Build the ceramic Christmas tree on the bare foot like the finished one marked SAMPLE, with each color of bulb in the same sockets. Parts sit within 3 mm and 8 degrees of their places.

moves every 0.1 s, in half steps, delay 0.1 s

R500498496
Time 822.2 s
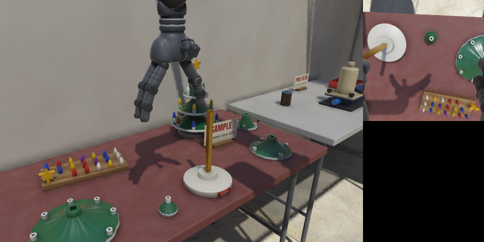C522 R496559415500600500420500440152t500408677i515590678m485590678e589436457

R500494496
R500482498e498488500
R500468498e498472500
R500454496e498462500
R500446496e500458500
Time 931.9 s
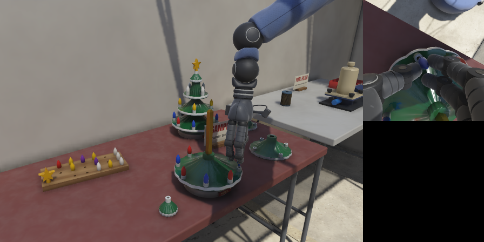C522 R545609439494597476454476414002t500486675i515515678m485508676e638465477

R502508498
R500508498
R500504498
hold
hold
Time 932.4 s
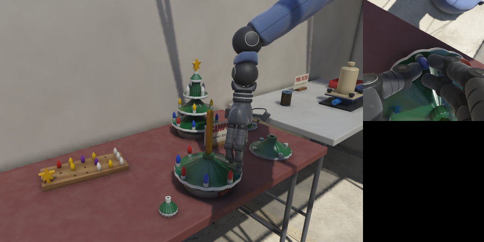C522 R545612440494597476454476414002t500486675i515515678m485508676e637466477

R502500496t500505499i500490496
R502504496
R502504498
Rt500504498i500493497
R502498498t500501499i500498499
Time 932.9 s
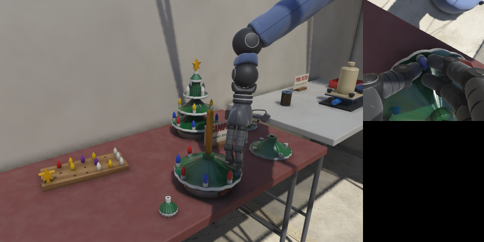C522 R545613439494597476454476414003t500486676i515514678m485508676e636466477

Rt500499500i500501500m500501500
Rt500498500i500502500m500503500
Rt500497500i500503500m500504500
Rt500496500i500504500m500505500
hold
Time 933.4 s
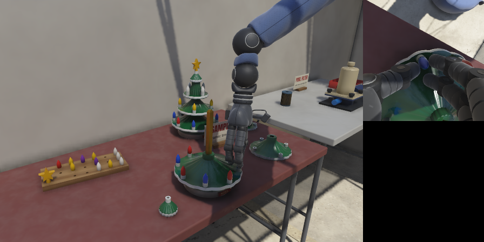C522 R545613439494597476454476414010t500482676i515518678m485512676e636466477

Rt500497500m500505501
R502494498m500505502
R502474498m500505502
R500448496t500499501
R495418492m500503501
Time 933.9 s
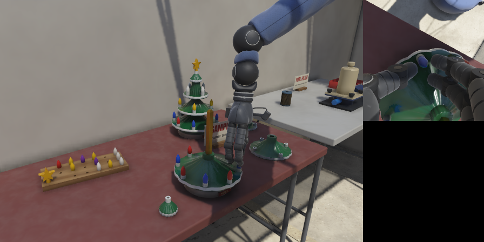C522 R545610440494597476454476414017t500480676i515520678m485518678e638465477

R489402485
R471410466500502500500
R452428445500502498500
R435454429
R426478421500502498500
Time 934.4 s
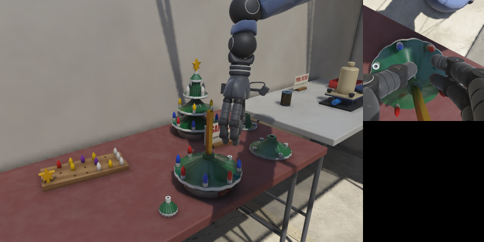C522 R535588429494597477453476415019t500479677i515520678m485520678e636464477

R422496422
R420506426500502498500e379504519
R413512440500504498500e371500514
R403514457e376500507
R398516478502504500500e384506501
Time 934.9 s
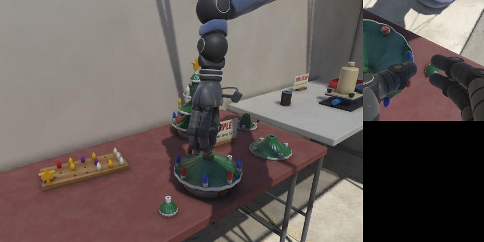C522 R512590414495597477450478416019t500479677i515520678m485520678e603465482

R395516492502504500500e393506496
R396516506500504500500e403510491
R397516516500504500500e411508489
R397516524502506500500e415504486
R400516528
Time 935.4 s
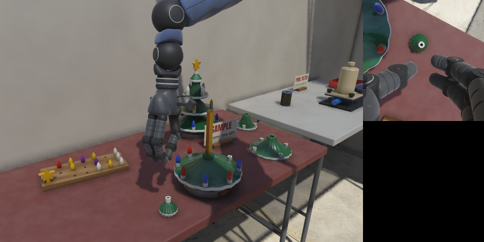C522 R484596417496597478447479418019t500479677i515520678m485520678e575466480

R400516533502504502500
R403516537502504500500
R403516539502504500500e420508476
R403516541502504500500e424504474
R405516543502504500500
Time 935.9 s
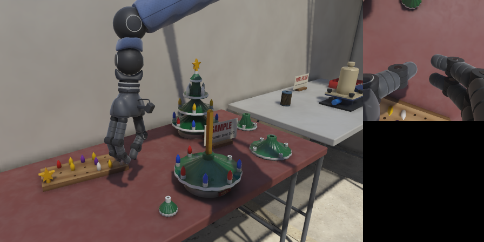C522 R460601426496598478444480419019t500479677i515520678m485520678e558468476

R405516545502504500500
R405514545502504502500
R405516545504506502500e419516460
R405516545504506500500e410514451
R405514543e408516445
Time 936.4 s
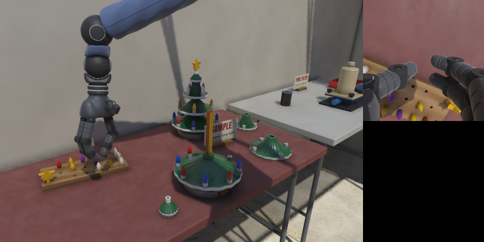C522 R435606440497598479441481422019t500479677i515520678m485520678e537471467

R405516543502504500500
R407516545
R411514543504504500500
R415516540504504500500
R424514534504504500500
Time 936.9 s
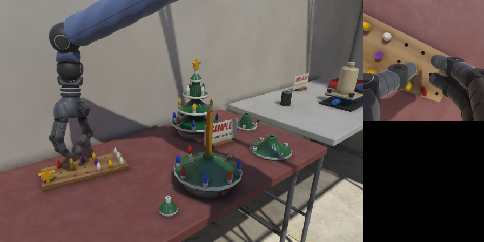C522 R409611452498598479438482424019t500479677i515520678m485520678e512477451

R438514529e406538395
R448512526504504500500e411542386
R457512521e423558385
R469520512e442572394
R486518505502500502500
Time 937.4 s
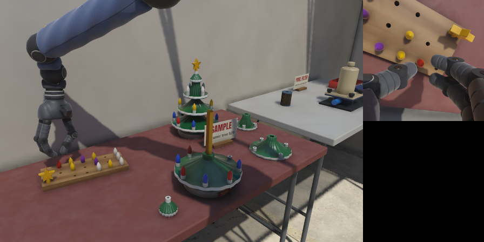C522 R393617461498598480436484425019t500479677i515520678m485520678e487490421

hold
hold
R508496497
hold
hold
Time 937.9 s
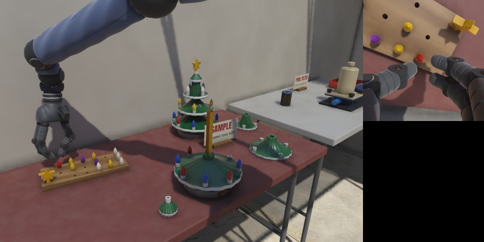C522 R392618461497598481436483425019t500479677i515520678m485520678e486492418

R510510493
R512524493
R512532495
R508528495t500501500i500499500m500499500
R508522493t500504499i500497499m500497499
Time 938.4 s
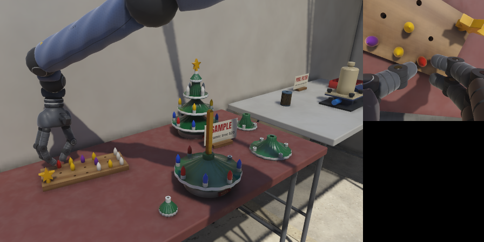C522 R392625461498598481436484425018t500479677i515520678m485520678e485499414

R506510496t500501500i500499500m500499500
Rt500503500i500496500m500496500
R508502493t500503501i500495500m500496500
Rt500503501i500495500m500495500
Rt500503501i500495500m500495500
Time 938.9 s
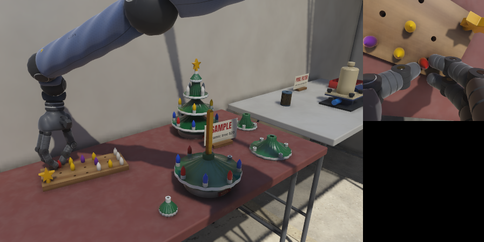C522 R392626462498598481436484425008t500485676i515515678m485515678e485501413

Rt500498500i500500499m500495500
Ri500500499m500495500
Rt500498500m500495500
Rt500502500i500497499m500499499
Rt500505499i500495498m500498498
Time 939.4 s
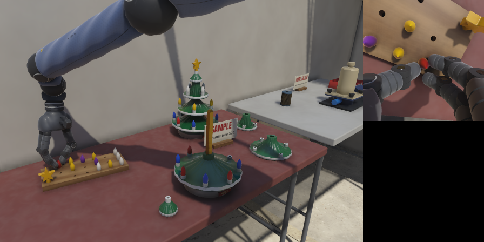C522 R392626462498598481436484425005t500484676i515516678m485509678e485501413

Rt500508498i500492498m500497498
R507496491
R505474492
R508450495i500491497m500498499
R524430502t500506498
